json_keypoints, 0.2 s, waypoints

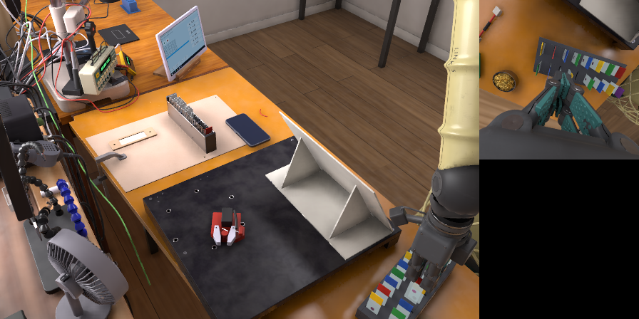R 627 43 138, 0 0 -100, -99 -11 0, 0. Base. Camera 1157 195 824, -46 -59 -67, -78 62 -1
{"arm": {"points": [626.6, 42.3, 258.4, 636.7, 43.7, 138.4, 616.6, 41.5, 138.4]}, "base": [0.0, 0.0, 0.000]}

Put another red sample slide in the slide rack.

{"arm": {"points": [628.9, 41.7, 294.2, 638.9, 43.2, 174.2, 619.1, 40.8, 174.2]}, "base": [0.1, 0.0, 0.000]}
